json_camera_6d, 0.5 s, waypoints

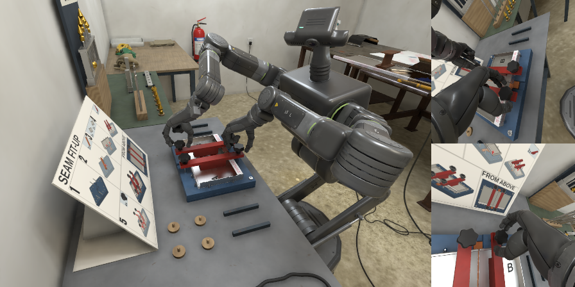R -126 -1 833, -1 84 55, -98 -12 15, 47, tips 15 16 124, 24 77 125, 6 78 125, -10 40 66, -21 39 59. L 79 10 821, -1 84 54, 85 29 -43, 46, tips 15 -16 124, 23 -77 126, 6 -77 126, -10 -41 66, -22 -39 59. Base. Camera 1353, 2 -84 -55
{"right": {"position": [-0.126, -0.001, 0.833], "rotation": [-0.193, 0.535, -0.822, -0.981, -0.118, 0.153], "gripper": 0.047, "thumb": [0.015, 0.016, 0.124], "index": [0.024, 0.077, 0.125], "middle": [0.006, 0.078, 0.125], "ring": [-0.010, 0.040, 0.066], "little": [-0.021, 0.039, 0.059]}, "left": {"position": [0.079, 0.010, 0.821], "rotation": [0.521, -0.456, 0.722, 0.853, 0.292, -0.432], "gripper": 0.046, "thumb": [0.015, -0.016, 0.124], "index": [0.023, -0.077, 0.126], "middle": [0.006, -0.077, 0.126], "ring": [-0.010, -0.041, 0.066], "little": [-0.022, -0.039, 0.059]}, "base": [0.000, 0.000, 0.000]}

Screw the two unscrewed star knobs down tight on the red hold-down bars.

{"right": {"position": [-0.126, -0.002, 0.833], "rotation": [0.700, 0.398, -0.593, -0.714, 0.377, -0.590], "gripper": 0.047, "thumb": [0.015, 0.016, 0.124], "index": [0.024, 0.077, 0.125], "middle": [0.006, 0.079, 0.125], "ring": [-0.010, 0.040, 0.066], "little": [-0.021, 0.038, 0.059]}, "left": {"position": [0.079, 0.009, 0.822], "rotation": [-0.412, -0.502, 0.761, 0.911, -0.215, 0.351], "gripper": 0.047, "thumb": [0.015, -0.016, 0.124], "index": [0.023, -0.077, 0.126], "middle": [0.006, -0.077, 0.125], "ring": [-0.010, -0.041, 0.066], "little": [-0.022, -0.039, 0.059]}, "base": [0.000, 0.001, 0.001]}
